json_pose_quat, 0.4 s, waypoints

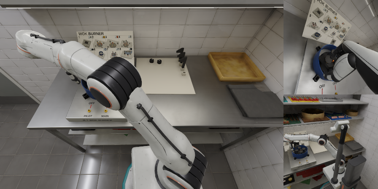R 575 444 194, -10 -5 -99, 84 -55 -5, 44, tips 21 22 177, 22 112 178, 9 62 106, -14 57 93, -30 55 85. Base. Camera 16 152 711, 60 -6 -80, -10 -100 0
{"arm": {"position": [0.575, 0.444, 0.194], "rotation": [0.001, 0.878, 0.476, -0.054], "gripper": 0.044, "thumb": [0.021, 0.022, 0.177], "index": [0.022, 0.112, 0.178], "middle": [0.009, 0.062, 0.106], "ring": [-0.014, 0.057, 0.093], "little": [-0.030, 0.055, 0.085]}, "base": [0.000, 0.000, 0.000]}

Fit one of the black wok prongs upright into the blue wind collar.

{"arm": {"position": [0.617, 0.437, 0.186], "rotation": [-0.094, 0.791, 0.605, -0.005], "thumb": [0.022, 0.021, 0.177]}}
